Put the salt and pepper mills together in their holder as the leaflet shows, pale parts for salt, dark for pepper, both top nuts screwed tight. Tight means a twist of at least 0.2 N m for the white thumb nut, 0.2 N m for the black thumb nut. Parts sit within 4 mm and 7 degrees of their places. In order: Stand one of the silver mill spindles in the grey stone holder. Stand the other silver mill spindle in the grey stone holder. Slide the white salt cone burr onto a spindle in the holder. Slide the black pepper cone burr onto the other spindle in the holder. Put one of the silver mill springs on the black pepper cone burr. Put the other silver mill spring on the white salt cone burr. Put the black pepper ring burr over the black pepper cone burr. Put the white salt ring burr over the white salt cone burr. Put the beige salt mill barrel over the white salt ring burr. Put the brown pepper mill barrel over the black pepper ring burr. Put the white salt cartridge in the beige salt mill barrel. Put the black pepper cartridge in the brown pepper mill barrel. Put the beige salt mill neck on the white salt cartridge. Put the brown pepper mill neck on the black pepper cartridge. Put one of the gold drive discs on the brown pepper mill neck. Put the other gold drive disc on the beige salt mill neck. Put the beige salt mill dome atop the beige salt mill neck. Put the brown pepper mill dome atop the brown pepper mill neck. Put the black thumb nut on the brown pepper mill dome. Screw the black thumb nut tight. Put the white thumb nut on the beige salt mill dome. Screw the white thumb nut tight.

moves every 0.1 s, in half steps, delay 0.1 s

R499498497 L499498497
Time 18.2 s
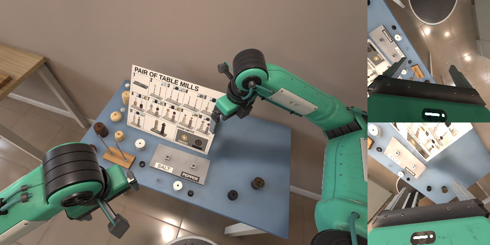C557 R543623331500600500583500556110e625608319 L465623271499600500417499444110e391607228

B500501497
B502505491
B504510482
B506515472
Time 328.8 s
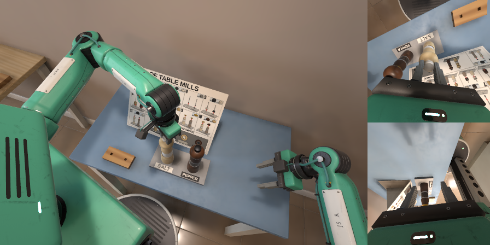C557 R574656298451587507485500401060e595625203 L493650328500600500445500583025e424606392

L498500499501612498500
L497500501501610498500
L496500500500610500500
L496500500500588500500
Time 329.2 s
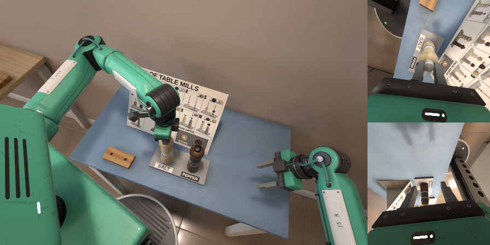C557 R574656298451587507485500401060e595625203 L493651328500600500519500598025e425609392

L498500499500548500500
hold
L498500499
hold
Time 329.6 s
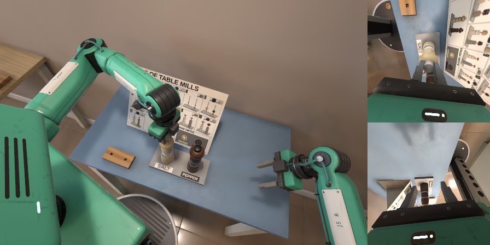C557 R574656298451587507485500401060e595625203 L493651328499600500556500583025e426611392

L498500499499502497515
hold
L496500500500502500500
hold
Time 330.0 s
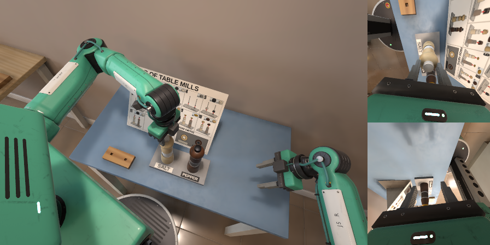C557 R574656298451587507485500401060e595625203 L493651328500600500556500583040e425612392

hold
L498498499
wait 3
L496498498500456500503
L496498498500412500500e496482500
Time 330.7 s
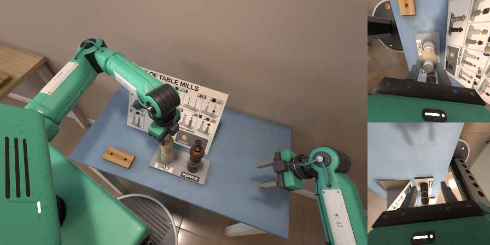C557 R574656298451587507485500401060e595625203 L493651328500600500555500584040e425612392

L498498499500390500500
L498498499500390500495
L496500498499388502500
L496498498499390502500
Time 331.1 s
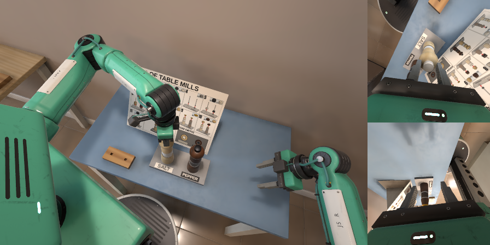C557 R574656298451587507485500401060e595625203 L493651328500600500481500598038e425608392

L498498499500388500500e493478501
L498498499500396500500
L496498500500434500500
hold
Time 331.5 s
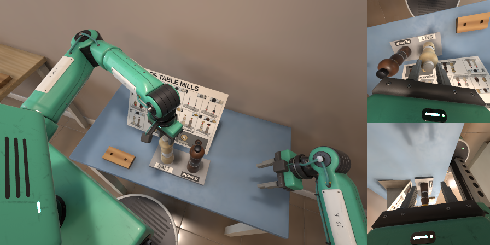C557 R574656298451587507485500401060e595625203 L493651328500600500419499558038e424604391

L498500499500496500500
L498498499500500500472
hold
hold
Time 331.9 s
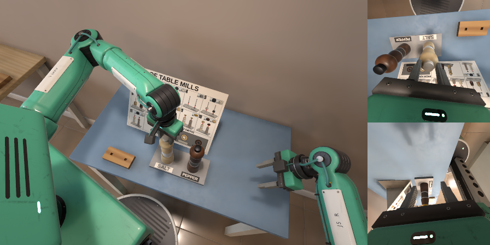C557 R574656298451587507485500401060e595625203 L493651329500600500416499554027e424603391

hold
L496500498500508500500
L496500498500544500500
L496500498500584500500
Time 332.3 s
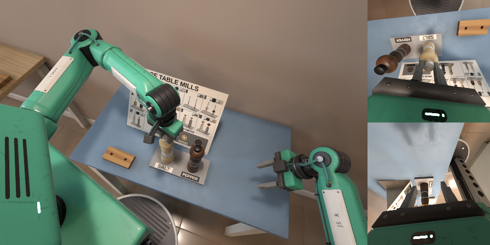C557 R574656298451587507485500401060e595625203 L493650328500600500419500558025e424603391

L496500500501608498500
L497500501501614498500e501520503
L497500501501612498500
L496500500500614500500
